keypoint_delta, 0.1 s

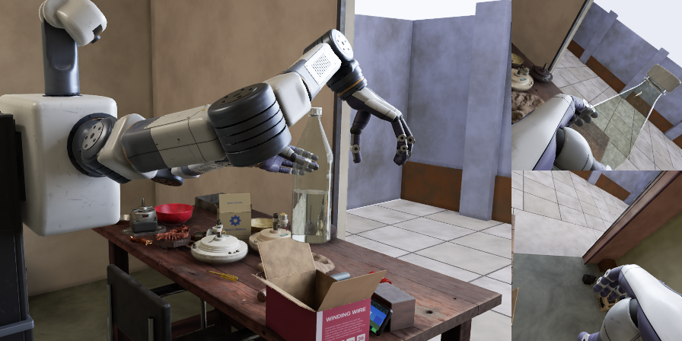R 240 160 1023, 0 100 0, 100 0 -6, 62, tips 15 8 124, 21 85 125, 4 85 125, -13 87 121, -28 88 109. L 142 215 1291, 95 29 -9, -9 0 -100, 79, tips 13 0 125, 20 -94 126, 3 -94 127, -14 -95 123, -28 -94 107. Base. Camera 661, 0 18 98, 100 -1 0

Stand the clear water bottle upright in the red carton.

R498499503505500500496499500t500500500i500499500m500500500l501499500 L498498503501499515498500485t504474501i501508501m501512499r500504500 B500477500
